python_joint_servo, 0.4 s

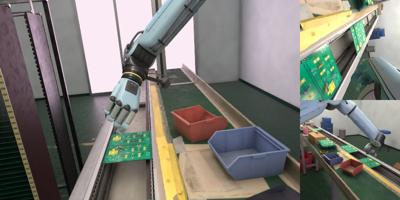R joints -50 58 -22 80 -96 -62 7, 733 496 57, 33 47 -82, -82 58 1, 20, tips 17 22 106, 17 72 107, 7 44 74, -10 41 66, -21 39 60. Torso joints 564. Camera 272 809 302, 68 -67 -30, -72 -69 -10
arm.servo_j([-0.876, 1.007, -0.381, 1.388, -1.672, -1.087, 0.129])
arm.gripper.move(0.020)
arm.move_thumb(0.017, 0.022, 0.106)
arm.move_index(0.017, 0.072, 0.107)
arm.move_middle(0.007, 0.044, 0.074)
arm.move_ring(-0.010, 0.041, 0.066)
arm.move_little(-0.021, 0.039, 0.060)
torso.move(0.564)

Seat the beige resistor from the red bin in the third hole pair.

arm.servo_j([-0.870, 1.010, -0.382, 1.387, -1.674, -1.097, 0.110])
arm.gripper.move(0.021)
arm.move_index(0.017, 0.071, 0.107)
arm.move_ring(-0.010, 0.040, 0.065)
arm.move_little(-0.021, 0.039, 0.059)
